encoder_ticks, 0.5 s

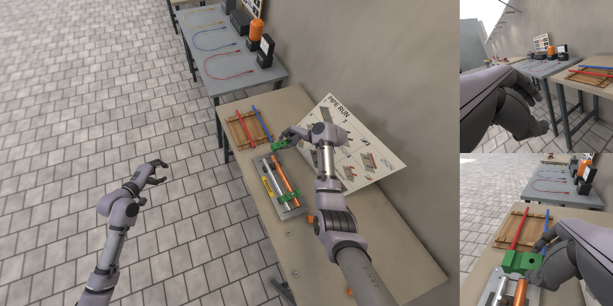R joints 35 12 65 44 -75 -6, 633 -252 148, -17 48 -86, 98 19 -9, 13, tips 15 28 124, 22 66 126, 5 45 63, -12 43 56, -28 41 51. L joints -11 24 113 45 -38 4, 487 282 152, 33 -45 -83, -93 0 -37, 34, tips 14 -22 124, 23 -71 125, 5 -71 126, -11 -40 66, -27 -37 60. Torso joints 608. Base. Head 0 63. Camera 223 0 853, 45 0 -89, 0 -100 0
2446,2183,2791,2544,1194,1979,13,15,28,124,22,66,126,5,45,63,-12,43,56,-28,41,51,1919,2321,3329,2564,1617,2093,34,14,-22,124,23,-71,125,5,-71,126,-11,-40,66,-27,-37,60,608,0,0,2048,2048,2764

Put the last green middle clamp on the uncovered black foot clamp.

2326,2178,2980,2527,1163,2052,0,20,50,117,20,43,117,5,45,63,-12,43,56,-28,41,51,1920,2321,3329,2564,1616,2093,34,15,-22,124,23,-71,125,5,-71,126,-11,-40,65,-27,-37,60,608,0,0,2048,2047,2764
